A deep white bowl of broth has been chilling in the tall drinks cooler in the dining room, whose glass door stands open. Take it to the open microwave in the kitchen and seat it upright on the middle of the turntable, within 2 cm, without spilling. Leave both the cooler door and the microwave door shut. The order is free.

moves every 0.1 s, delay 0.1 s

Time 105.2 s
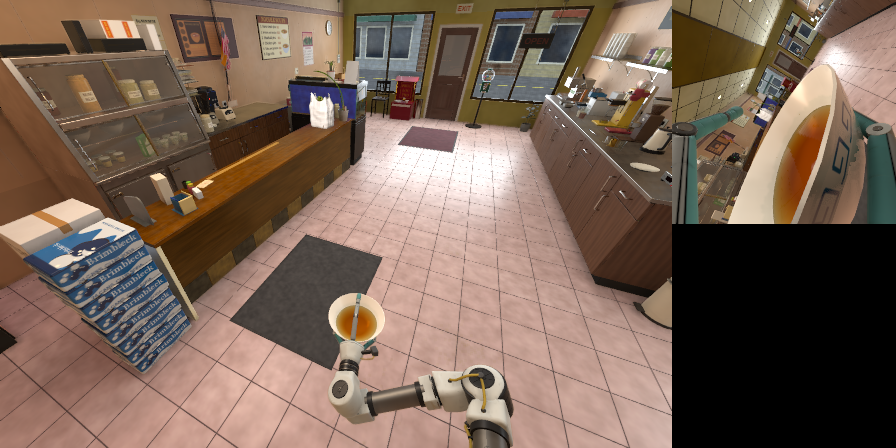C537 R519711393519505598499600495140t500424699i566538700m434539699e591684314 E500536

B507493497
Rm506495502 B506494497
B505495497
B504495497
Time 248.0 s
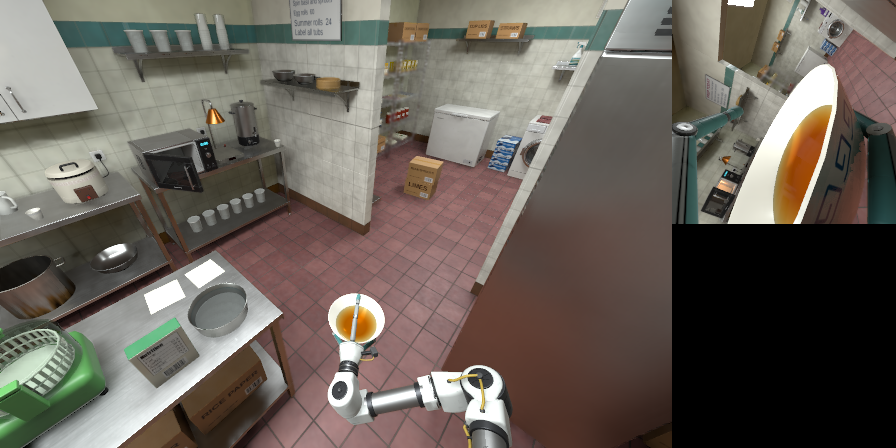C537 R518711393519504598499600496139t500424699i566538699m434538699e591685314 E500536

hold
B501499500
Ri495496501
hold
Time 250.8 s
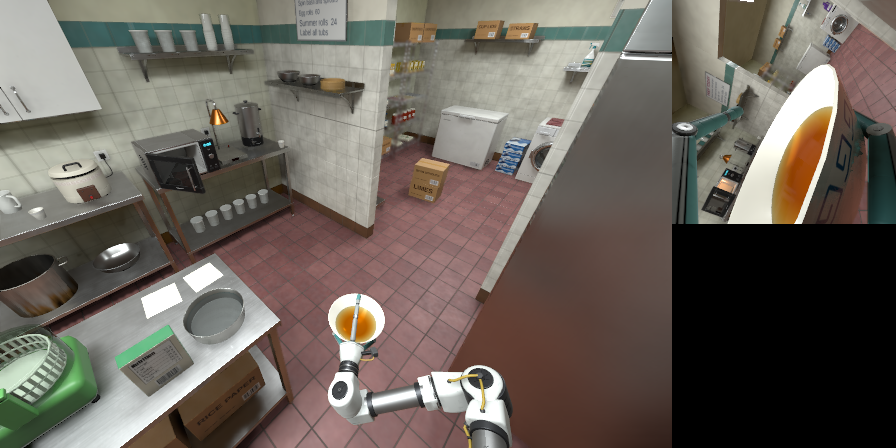C536 R519711393519504598499600496139t500424699i565538699m434538699e591685314 E500536

B507496502
Rm505496502 B508496502
B508496503
B508496503
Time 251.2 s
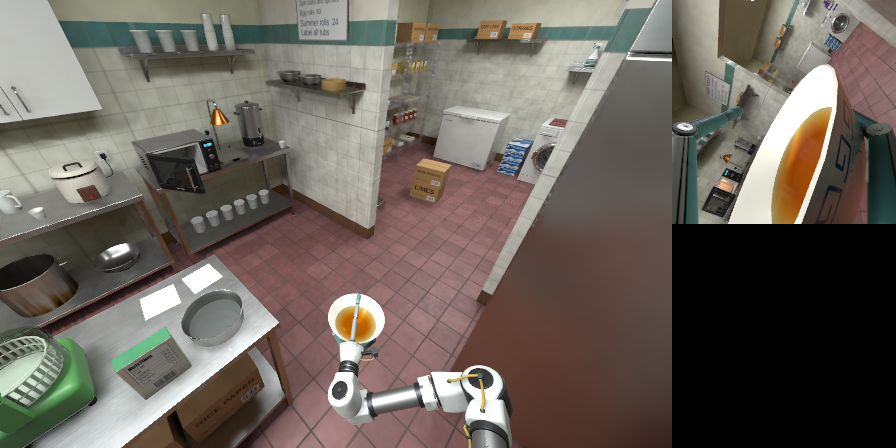C536 R519711393519504598499600496140t500424699i565538699m434539699e591685314 E500536

B508495503
B508495503
Ri496496501 B509495503
Rm506495501 B509495503
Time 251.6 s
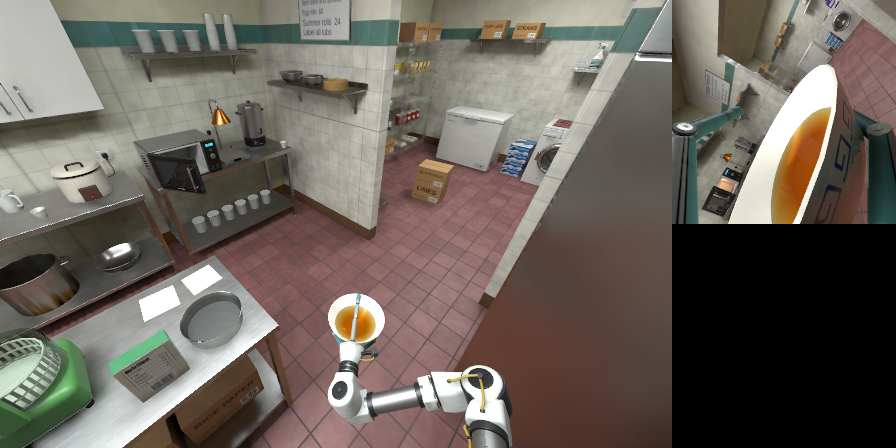C537 R519711393519504598499600496140t500424699i565538699m434539699e591685314 E500536

Rm506495502 B509495503
B509495503
Rm506495502 B510494503
B510494503
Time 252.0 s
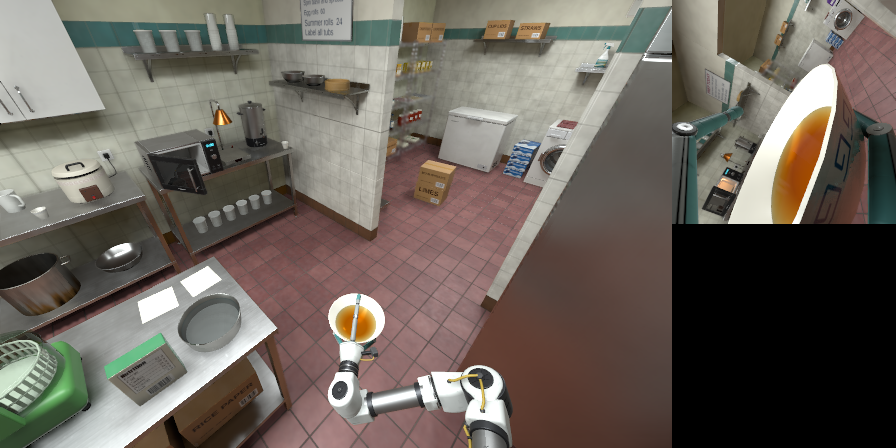C536 R519711393519504598499600496140t500424699i566538699m434539700e591685314 E500536

Ri496496502 B510494503
Rm506495501 B510495503
B510494503
B510494503
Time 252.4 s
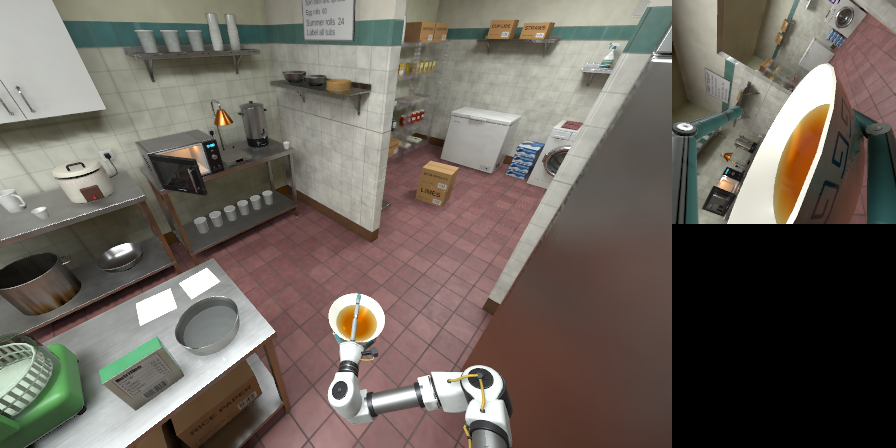C537 R519711393519504598499600496140t500424699i567538700m434538700e591685314 E500536

Ri494495501m505495501 B511494504
B511494504
B511494504
Ri494496501 B511494504
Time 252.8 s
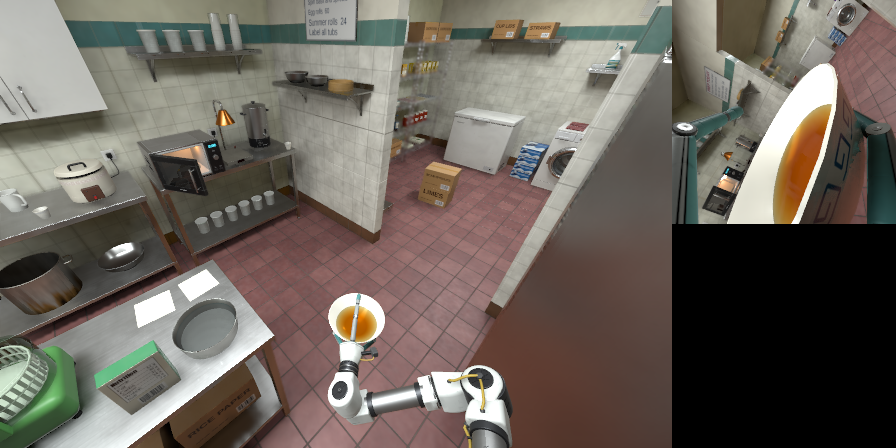C537 R519711393519504598499600496139t500424699i566537700m434537700e591685313 E500536

Rm505496500 B511493504
B511493503
Ri495497501m505497501 B512493503
B512494504
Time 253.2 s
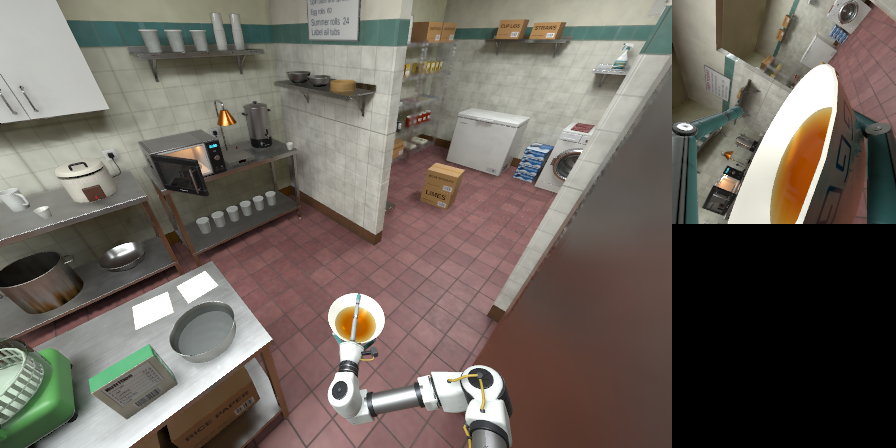C537 R519711393519504598499600496138t500424699i565537700m434537699e591685314 E500536

B512493504
Ri496497501 B512493504
B513493504
B513493504
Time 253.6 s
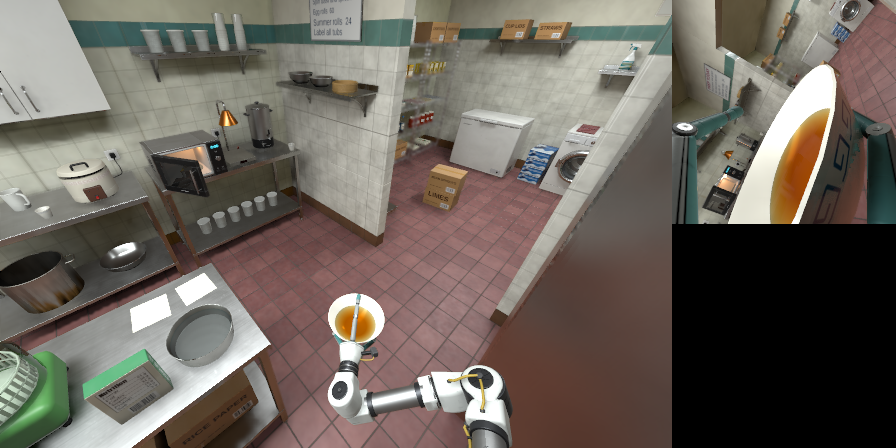C536 R519711393519504598499600496139t500424699i565538700m433539699e591685314 E500536

B513493504
Rm506495501 B513493505
B513493505
Rm506495502 B513492504
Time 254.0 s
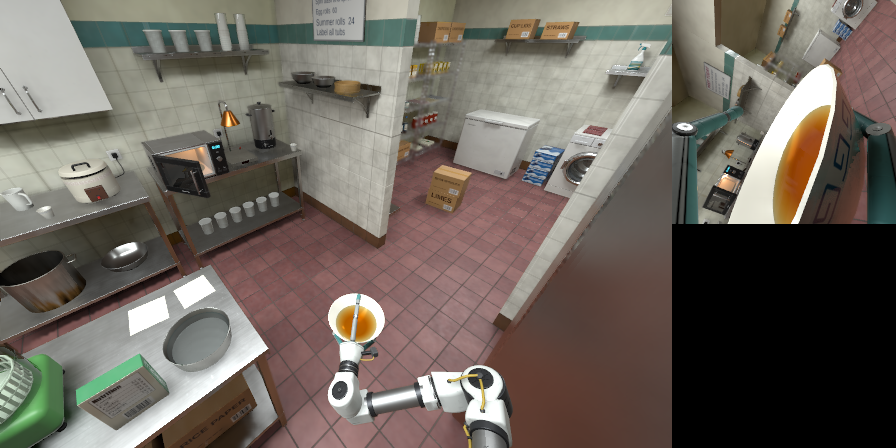C536 R519711393519504598499600496139t500424699i565538700m434538699e591685313 E500536

Ri496497501 B513492504
B514492505
B514493505
Rm506496501 B514493504
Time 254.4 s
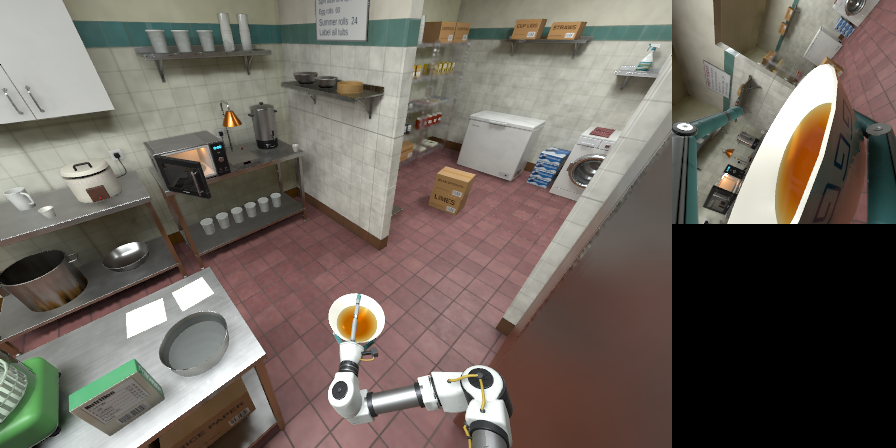C536 R519711393519504598499600496140t500424699i566538699m434538700e591685313 E500536

B513492504
B514492505
Ri496496501 B514492505
B514492504
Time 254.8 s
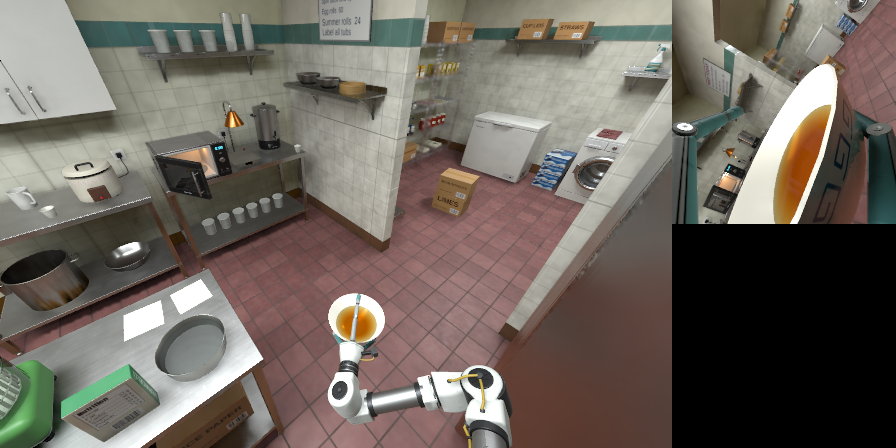C536 R519711393519504598499600496139t500424699i566538699m434538700e591685314 E500536

B514492504
B515492505
B515492505
Ri495496501 B515491505
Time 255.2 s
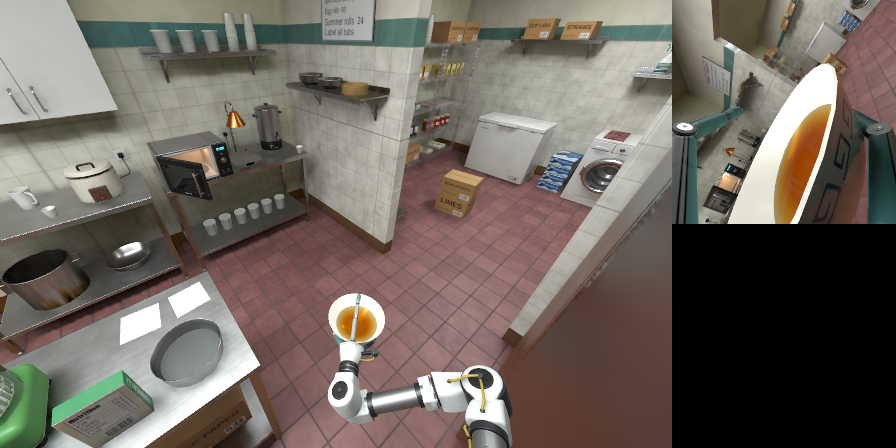C536 R519711393519504598499600496140t500424699i566538699m434538700e591685313 E500536

B515491505
Rm505495501 B515492505
B514492505
B515492505
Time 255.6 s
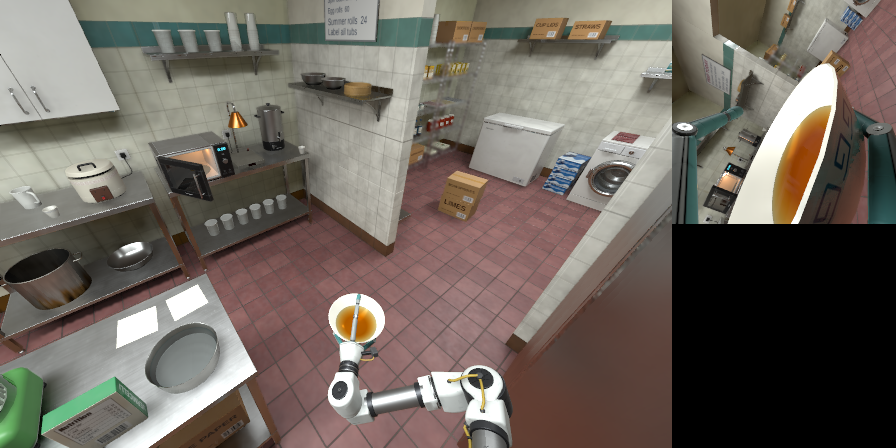C537 R519711393519504598499600496139t500424699i566538699m434538700e591685313 E500536

B515491505
B515491505
B515491505
Rm505496501 B516492505
